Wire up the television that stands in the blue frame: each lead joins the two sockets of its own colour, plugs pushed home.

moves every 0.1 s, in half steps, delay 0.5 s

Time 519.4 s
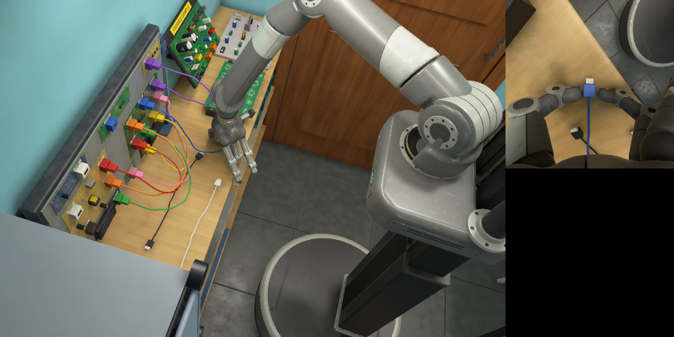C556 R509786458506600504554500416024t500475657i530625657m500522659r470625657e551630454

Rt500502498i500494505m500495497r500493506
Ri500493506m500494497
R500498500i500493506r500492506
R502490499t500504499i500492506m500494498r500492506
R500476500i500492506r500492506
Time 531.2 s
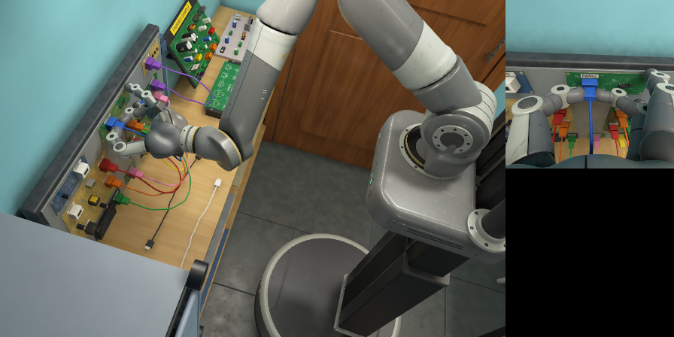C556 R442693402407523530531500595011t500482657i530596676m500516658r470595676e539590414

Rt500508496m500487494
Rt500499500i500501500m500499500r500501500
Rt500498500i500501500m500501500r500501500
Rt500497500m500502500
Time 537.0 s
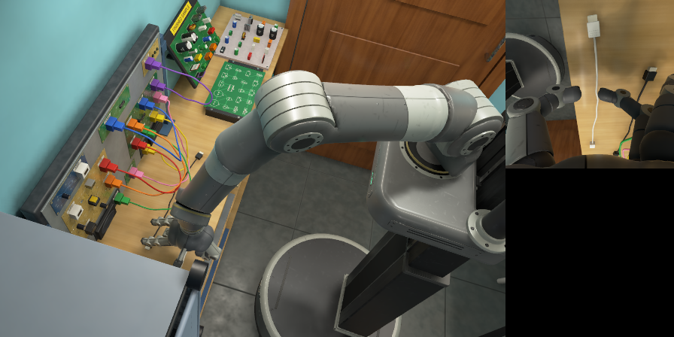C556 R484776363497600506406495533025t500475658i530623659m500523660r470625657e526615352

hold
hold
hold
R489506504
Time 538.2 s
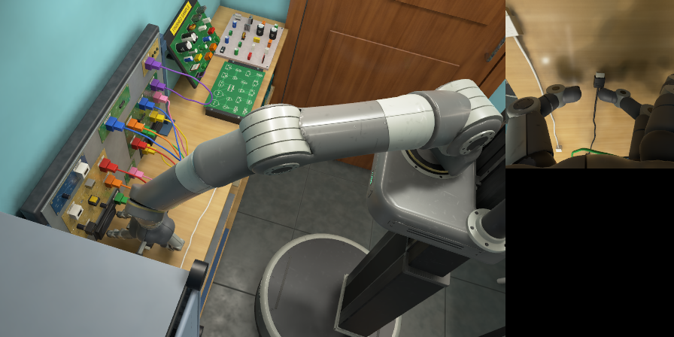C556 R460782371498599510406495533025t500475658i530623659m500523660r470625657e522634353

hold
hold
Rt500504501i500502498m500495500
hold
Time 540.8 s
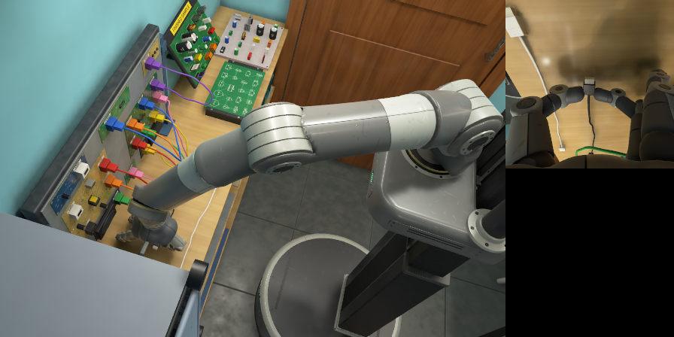C556 R463781370498599510406495534013t500479657i530604673m500516660r470599675e522633353

R524486461498508501500m500493498r500498500
R526482450496510501500
R523476451494512502500r500497501
R517470453491516503500
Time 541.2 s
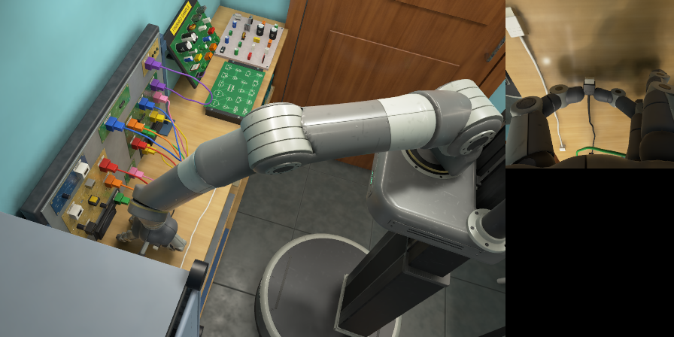C556 R463781370498599510406495534013t500479657i530604673m500516660r470598675e522633353

R508458452483522506500
R505444449476528509500
R502432452469536514500
R500428460466538517500
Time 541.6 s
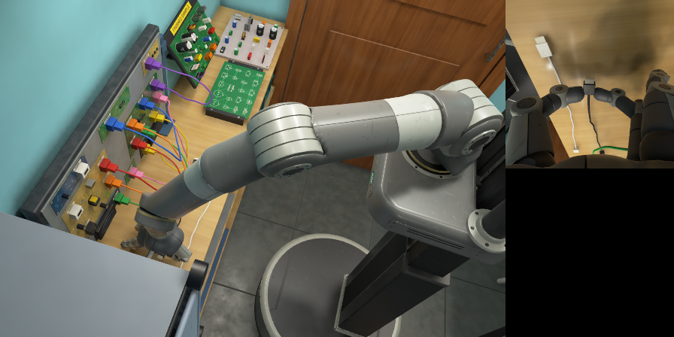C556 R467778362498600508408495539013t500479657i530604673m500516660r470597675e525628348

R499434475472534517500
R500446487478528516500
R501452491482526515500
R500452500485526516500
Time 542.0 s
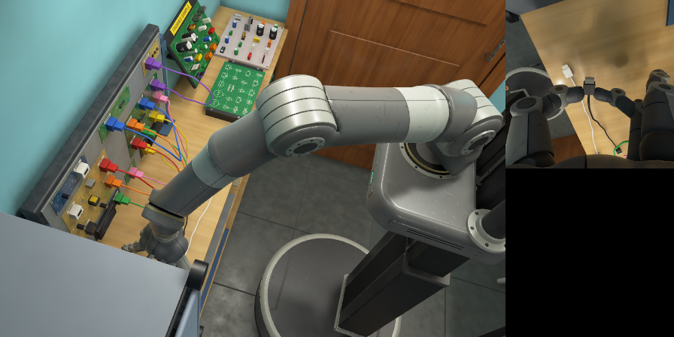C556 R470767349491599494418496557013t500479657i530604673m500516661r470595676e527616350

R499448504487526517500
R500446506487526517500e517492615
R498442507486528520500e520492595
R497428510486536526500e524486578
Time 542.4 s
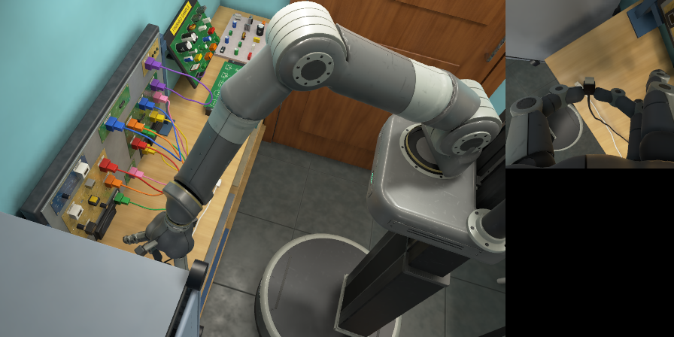C556 R470754344477595480434499575013t500479657i530604673m500516661r470595676e528600371

R498414513488542532500
R502410518489546534500
R501416521491546533500
R501428525496542531500
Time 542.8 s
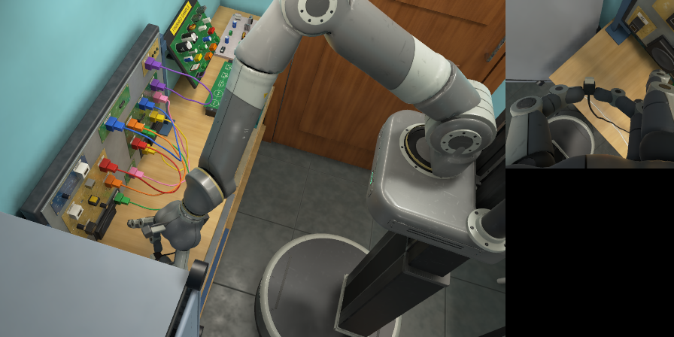C556 R469741345458588478453499588013t500479657i530604673m500516661r470595676e531595395

R504438528500538528500
R508446540503538525500
R510448550504540522500
R510452552503536520500e505486468
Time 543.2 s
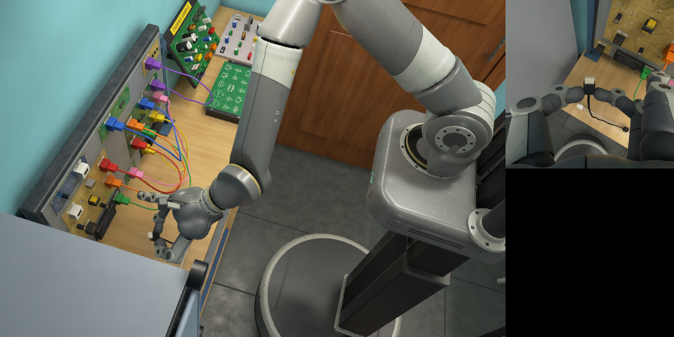C556 R469721349433573489484500599013t500479657i530604673m500516661r470595676e537590408

R509460548505532519500e501492474
R506472540505524515500
R506482528506516511500
R508492510505510509500
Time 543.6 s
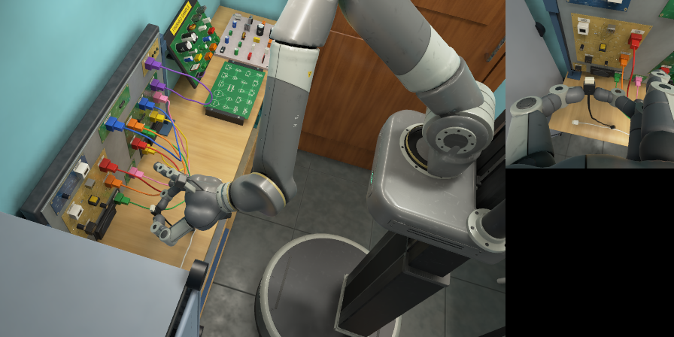C556 R470707357420558512514500599013t500479657i530604673m500516661r470595676e539585404

R512500498
R519504489501500504500
R527502486501500504500
R530502483
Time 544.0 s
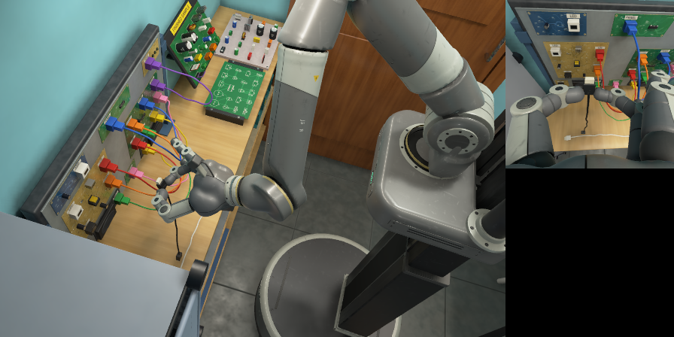C556 R471698367417548530534501594013t500479657i530604673m500516661r470595676e541582399

R527504481503502503500
R519506482
R507508485502500506500
R496524489503502509500e466540478
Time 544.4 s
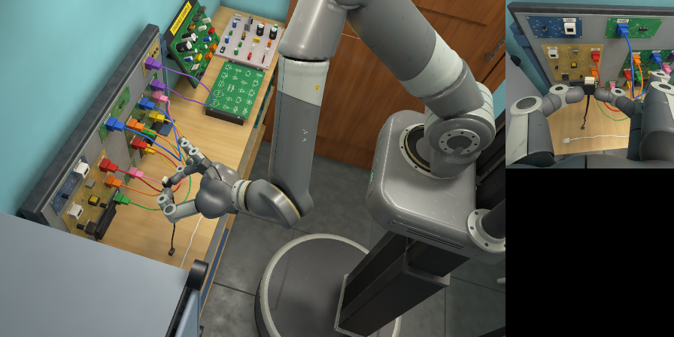C556 R474698367416544533536500593013t500479657i530604673m500516661r470595676e540583395

R485542488504502511500
R474556488505502513500
R469562486505502515500
R466566483505502515500e459594453
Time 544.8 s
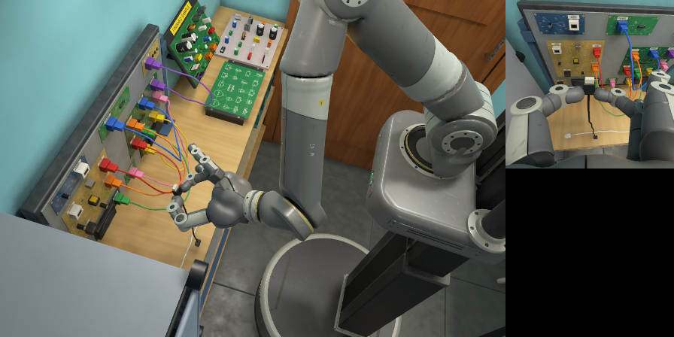C556 R480699362415541534537500593013t500479657i530604673m500516661r470595676e538584389

R461566480506502517500e464598454
R453568477506502517500e472598453
R446568475508500516500e479602454
R440564481508502516500e485598465
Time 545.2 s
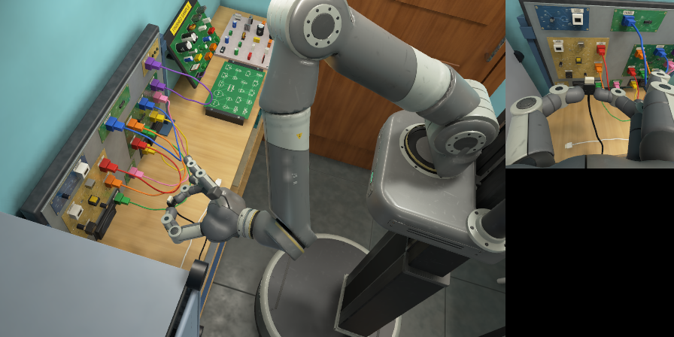C556 R477707360413533536538500592013t500479657i530604673m500516661r470595676e529596381

R435558490505502515500
R428552496504504511500
R427542497503504509500
R430530500502506506500
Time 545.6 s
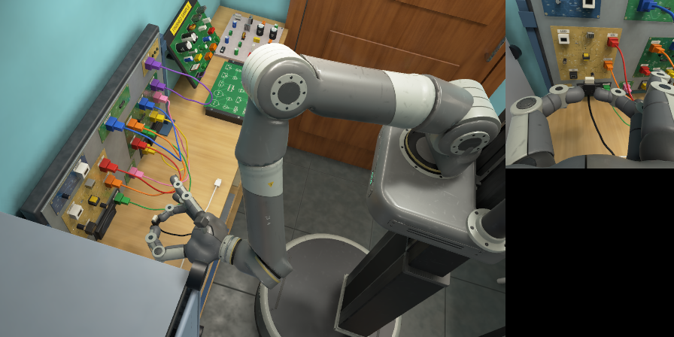C556 R466723355410518539540500592013t500479657i530604673m500516661r470595676e521618370

R434520501500508500500
R441512500499510498500
R445510501499512498500
R456506501499510498500
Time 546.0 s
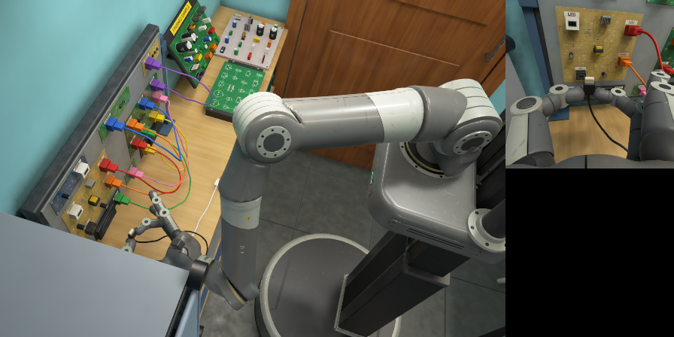C556 R453734353410507542543500590013t500479657i530604673m500516661r470595676e519639363

R471504502499506498500
R485500501498504501500
hold
hold
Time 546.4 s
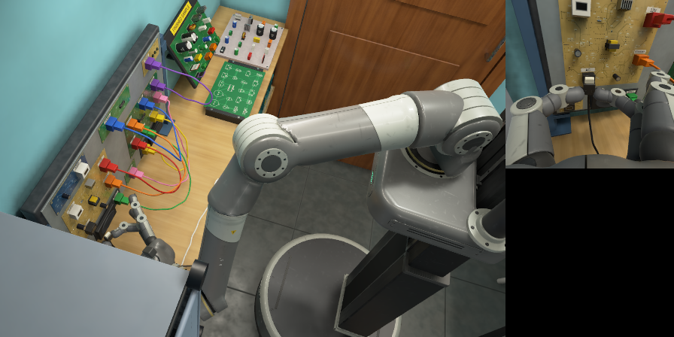C556 R438740353413504549549500587013t500479657i530604673m500516661r470595676e520650361

hold
hold
hold
R498500501
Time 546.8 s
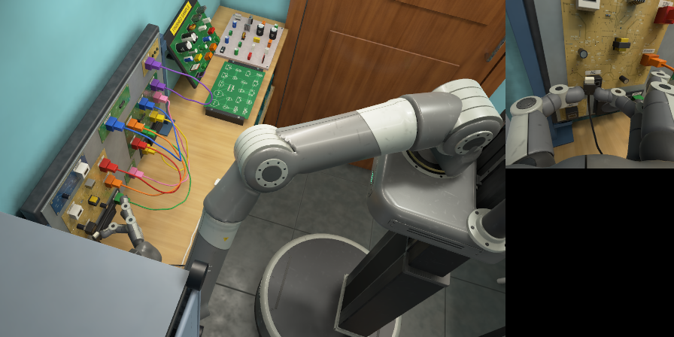C556 R431741353416503554554500584013t500479657i530604673m500516661r470595676e521655359

hold
hold
hold
R491500505
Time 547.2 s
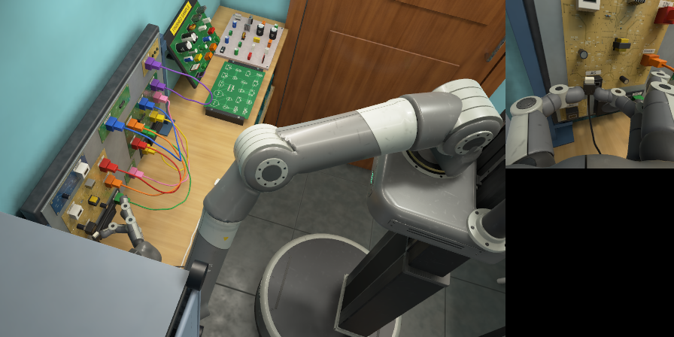C556 R431741353416504554554501584013t500479657i530604673m500516661r470595676e521655359

R483500513m500495498r500499500
R481500513t500503498
R484500510i500504497m500496498r500501500
R486502509i500505497r500503499
R484502510i500506496r500504498
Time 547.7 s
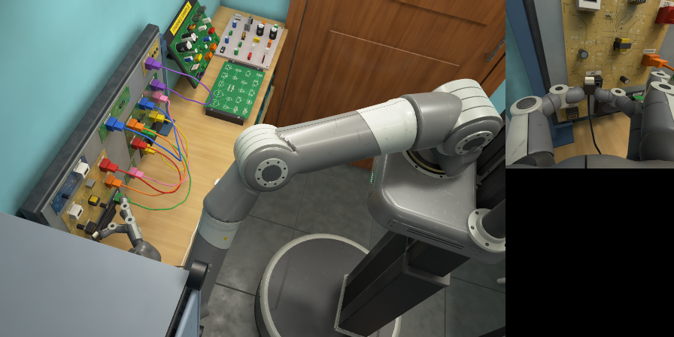C556 R431741353416504554554500584013t500479657i530604673m500516661r470595676e521655359

R486500509t500501500i500507495r500504498
R491500505m500496501r500505498
R505500496i500505496r500504498
R517498489i500506496r500503498
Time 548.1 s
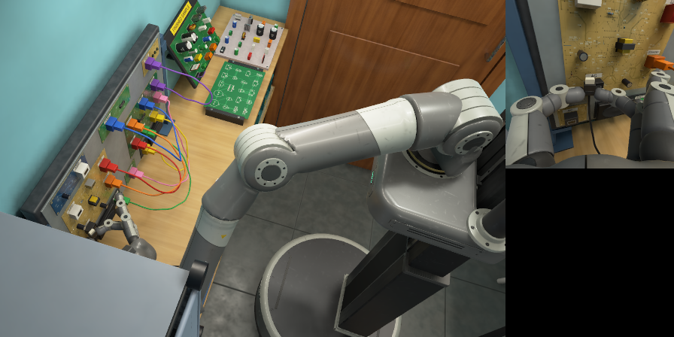C556 R428741355416504554554501584013t500480656i530604673m500516660r470594676e521656360

R516498492r500502499
R509498495r500503499
Ri500504497r500502499
hold
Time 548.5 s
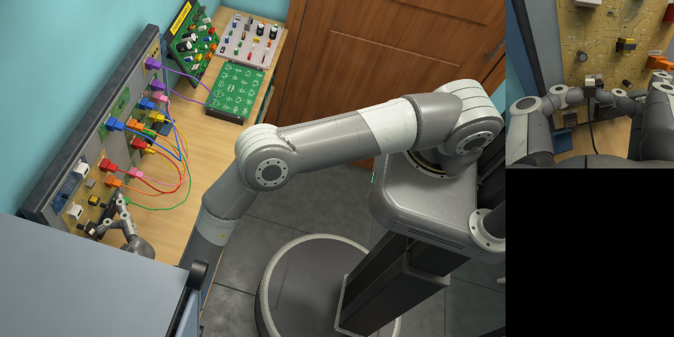C556 R427741356416504554554500584014t500480656i530607671m500516658r470600674e521656360

R501500502499500498500t500503499m500495498
R503506503492500484500t500504498i500499500m500493496r500497501
R504514505483500470500t500505498i500499501m500492496r500495503
R505518507476500464500i500499501r500494503
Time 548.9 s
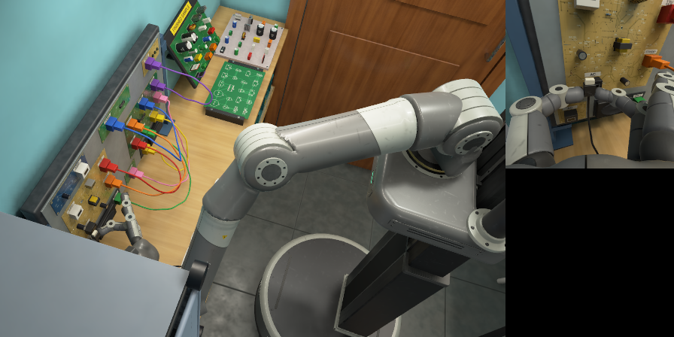C556 R430741354416504554554501584014t500479657i530611668m500517661r470604672e521655359

R507520506473500461500i500501499r500494503
R506518504474500458500t500505498
R506518504474500458500
R507518506475500460500i500496502r500498501
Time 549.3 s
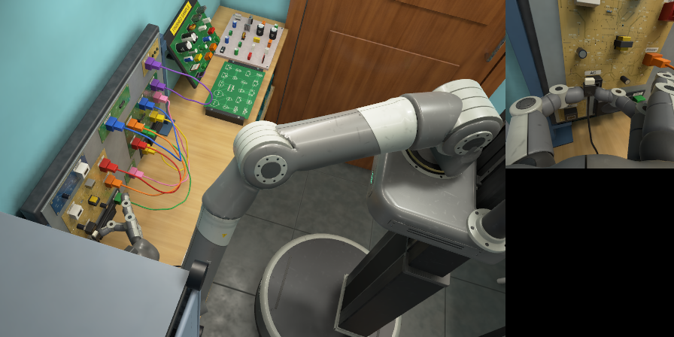C556 R430742355416509554554500584014t500479657i530610669m500516661r470603672e520652361

R504516505476498464500i500494503
R497510503485498478500
R491506503i500494503
R482502504i500494503e499512509
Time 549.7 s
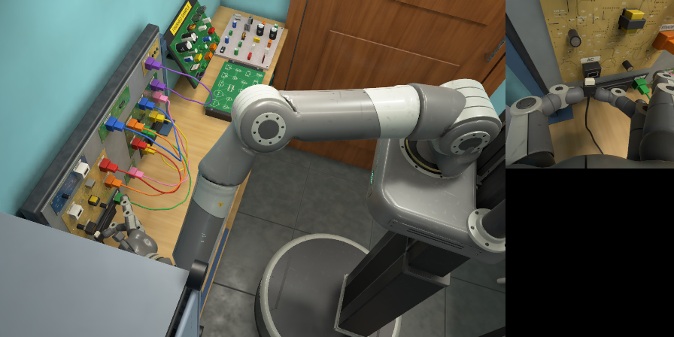C556 R431746355422538550554500584013t500480657i530608670m500516660r470597675e518639371

R479498508
R486494507i500495502
R494488502
R503488497
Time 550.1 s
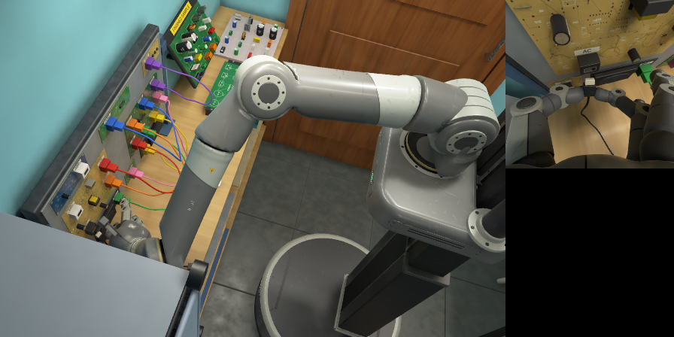C556 R432751356437567540554500584013t500480657i530603672m500516660r470595676e518633382

R511490496500498500500
R512490498500496500500
R512488498500496500500
R508488497500496500500
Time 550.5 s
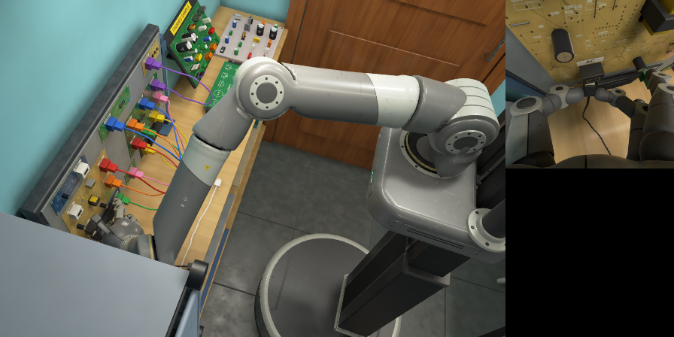C556 R429751358438567540554500584013t500480657i530597675m500516660r470595676e518635383

R506488498
R502488499500498500500
R498486501500496500500
R499486503500496500500
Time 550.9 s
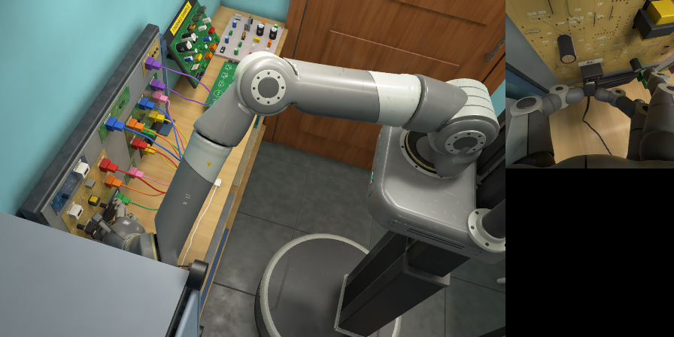C556 R430748357437567539552500585013t500480657i530595676m500516660r470595676e518632384

R499488503501496502500
R499492503507496514500
R501498502513498525500
R502500499515498531500
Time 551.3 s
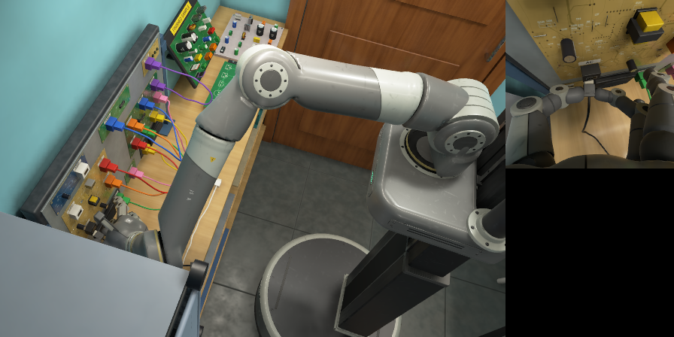C556 R431746356436567538551500586013t500480657i530595676m500516660r470595676e518629385

R501500502516496532500e495538470
R501498502516496532500
R501500502516496532500
R500500500516496532500
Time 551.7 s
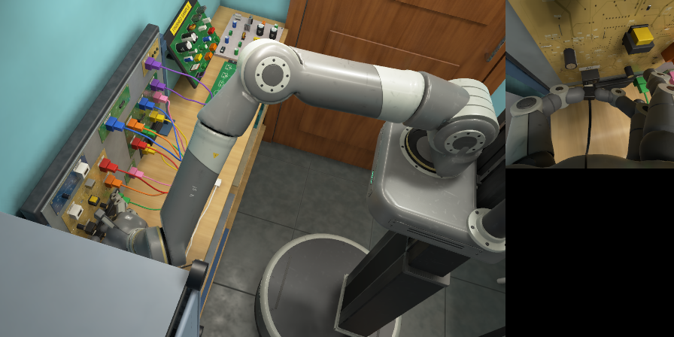C556 R431743357432563537547500588013t500480657i530595676m500516660r470595676e519627385

R502500499515498531500
R508502497509498518500
R512504498503500508500
R510502498
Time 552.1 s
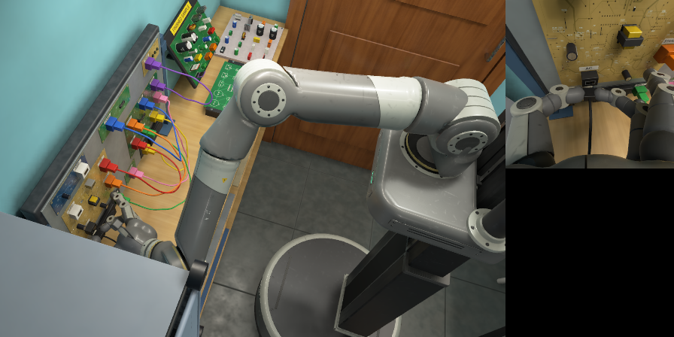C556 R431743357419541541545500589013t500480657i530595676m500516660r470595676e518634378

hold
hold
hold
R504510492500498500500
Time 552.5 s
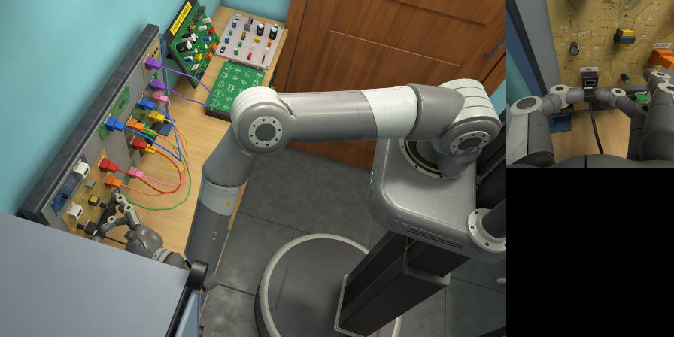C556 R431743357411520542543500590013t500480657i530595676m500516660r470595676e518644372

R506522483500496500500t500509496i500504498m500484492r500505498
R506528476500496500500t500516491i500506497m500473483r500506497
R506532476500496500500t500520487i500503499m500467477r500503499
R503532478499494498500i500499500r500499500
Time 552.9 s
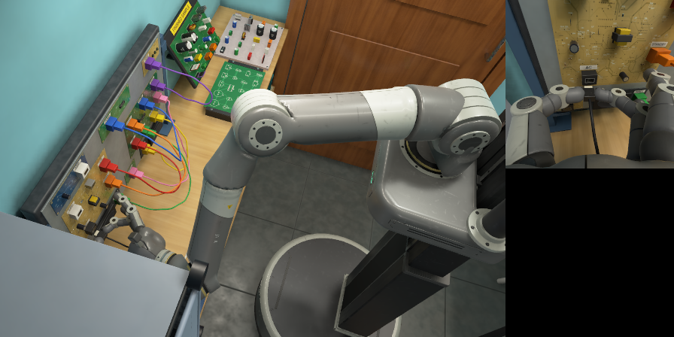C556 R432743357411519542543500590013t500480657i530595676m500516660r470595676e518645371

R499530479t500521487i500497502r500496502
R494526483500496500500i500496502
R494526483500494500500
R493522486
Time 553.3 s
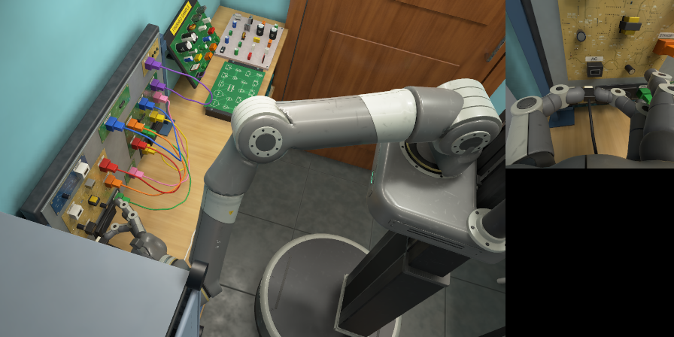C556 R433747353410519541541500591012t500480657i530598675m500515660r470598675e518648369

R494518489500496500500
R498508494
R499502498
R500500500
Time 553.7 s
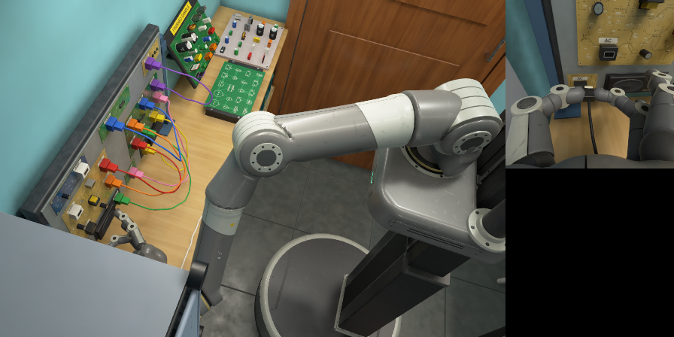C556 R433754349409519538538500592011t500481657i530597675m500515660r470597675e520655366

hold
hold
hold
R494500502503502501500
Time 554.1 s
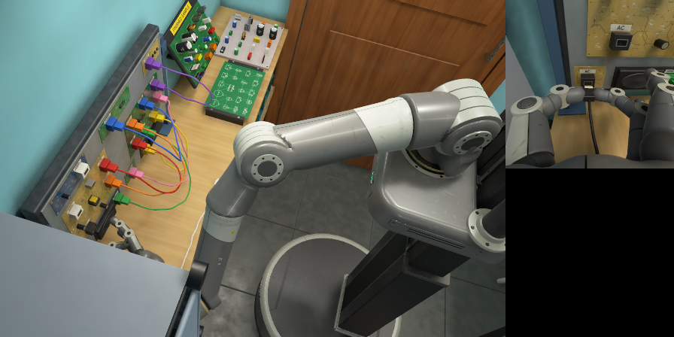C556 R431758346408519535536500593011t500481657i530595676m500515660r470596676e521659364

R491500503503504503500
R490502502503502503500
R490500502
R491500503
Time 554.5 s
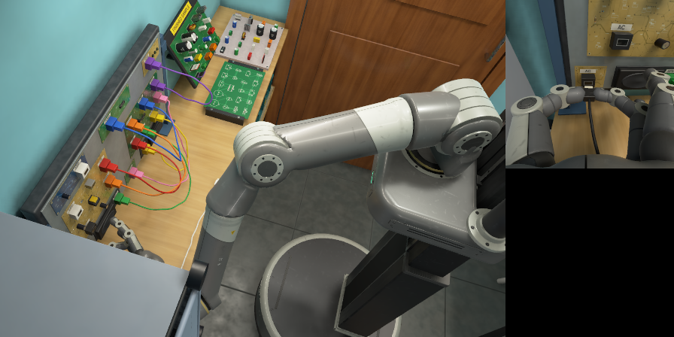C556 R431758346408519535536500593011t500481657i530595676m500515660r470596676e521659364

R491500503
R491500503
R491500503
R487500505
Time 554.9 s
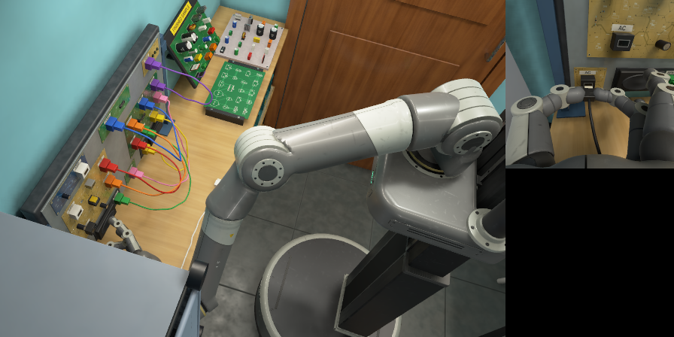C556 R430758346409517537537499593011t500481657i530595676m500515660r470596676e521661363

R485500505
R483500506
R481500507
R481500505
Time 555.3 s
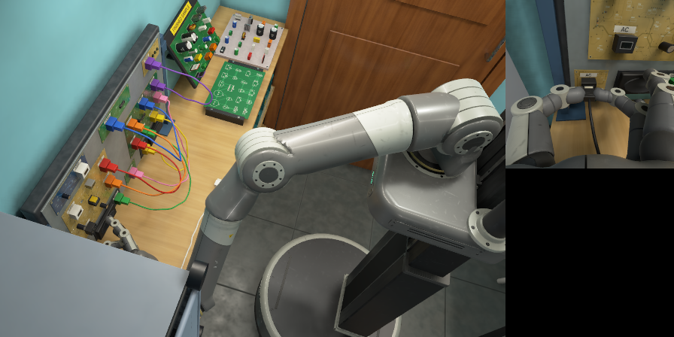C556 R428758347408516537537499593011t500481657i530595676m500515660r470596676e521662362

R479500506
R475500507t500520489m500467477r500499500
R474500510
R470500511
